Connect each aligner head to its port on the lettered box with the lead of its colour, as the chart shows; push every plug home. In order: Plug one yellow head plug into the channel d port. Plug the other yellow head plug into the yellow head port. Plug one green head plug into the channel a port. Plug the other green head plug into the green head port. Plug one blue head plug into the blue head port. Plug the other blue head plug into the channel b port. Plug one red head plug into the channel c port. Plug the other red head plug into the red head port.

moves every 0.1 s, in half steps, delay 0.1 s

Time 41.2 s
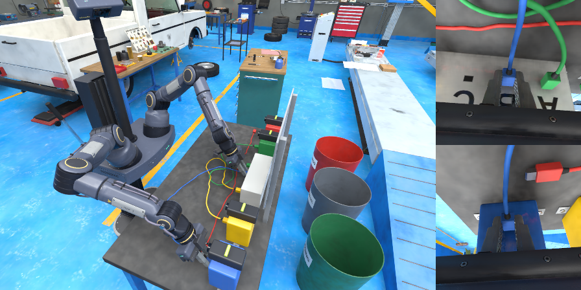C537 R495695340553582478537500593017e391622372 L537695448553582479537500593017e475595511

hold
hold
R498496501
hold
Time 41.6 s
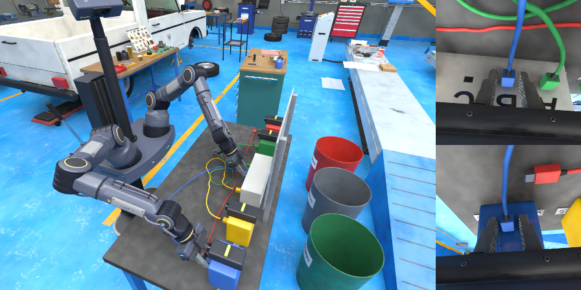C537 R495695341553582479537500593030e391622372 L537695448553582479537500593030e475595511

R491490508 L491490511
R476476518 L476474524
R471468525500506500500 L471462546500492500500e480460528
R475474527500518500500 L482464571500478500500e478460530
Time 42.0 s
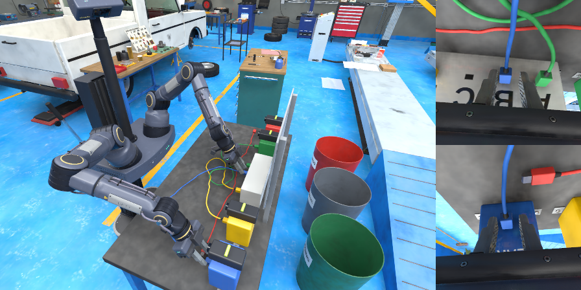C537 R492692343553582478538500593030e389619373 L534691451553582479536500593030e473591512

R485482526500526500503e509456519 L501478587500466500500e481470524
R490486525500532500500e518458521 L515488593500462500500
R493488525500534500500e527462522 L525494593500464500503
R495490525500534500500 L530496596500462500500
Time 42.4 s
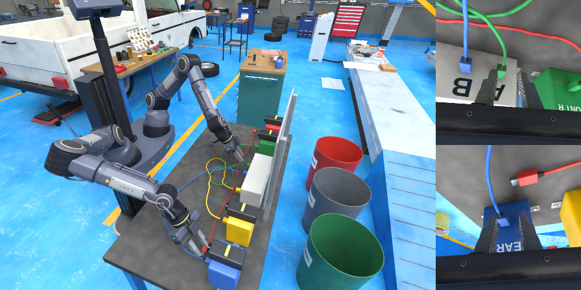C537 R488688348548582468556500583033e389609377 L535687470557582493512500599030e468584518

R498492525500532500500 L527500593500462500500
R499494527500534500500 L529500594500462500500
R501494528500534500500 L527500593501464502500
R502494527500534500500 L529498591500464500500
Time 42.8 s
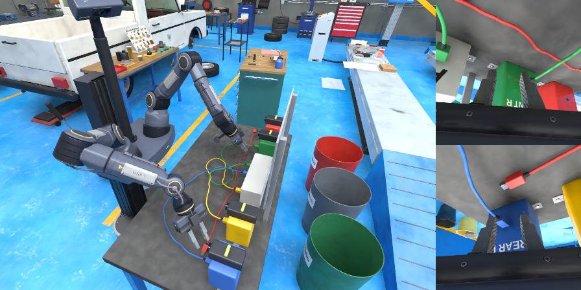C537 R488687353538582457575500566033e396602381 L541687490557582509484501599033e469582523

R502496527500534500500 L529498594500462500500
R502500527498532501500 L527498593500462500500
R504500529500532500500e542510509 L527500593502462499500
R504502529500534500500e543514507 L527500593502462499500
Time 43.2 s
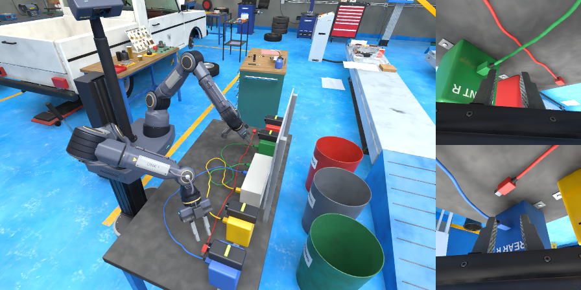C537 R489687359526582449589500546033e404601384 L548687510552582524457501590033e471583527

R504504526500534500500e545516509 L525500590500464500500
R504506526500534500500 L526498594500462500500
R503512521500532500500 L526502591500464500500
R503518516500532500500 L525508587500464500500e531526523
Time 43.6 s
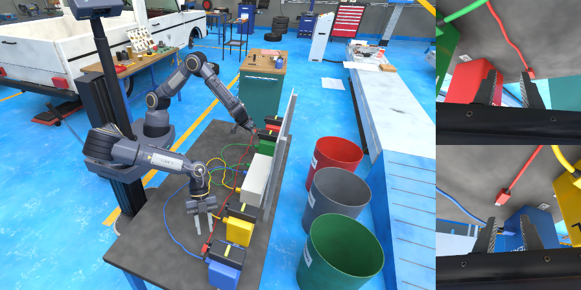C537 R490688364512582444598500521033e413604386 L554687530543582538433500574033e475585531

R499522508500532500500 L524518583500464500500
R497524500500530500500 L524528577500466500500
R496522495500526500500 L521532564500470500500
R496518493500518500500 L513532542500480500500
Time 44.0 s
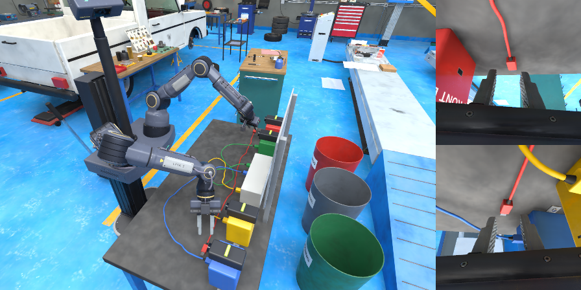C537 R491694365499582443600500497033e421609388 L559692547531582548416500554033e482592535

R496512493500510500500 L507522523502490499500
L501508510
L498500501
hold
